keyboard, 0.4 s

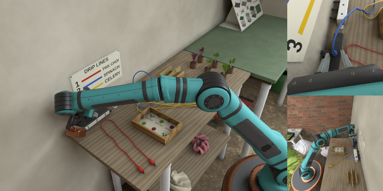R -277 804 876, 22 79 57, 93 -1 -36, 34. Camera 863, -3 63 78, 100 4 0

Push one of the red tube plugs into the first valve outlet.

> d8 r42 s47 k6 q5 j2
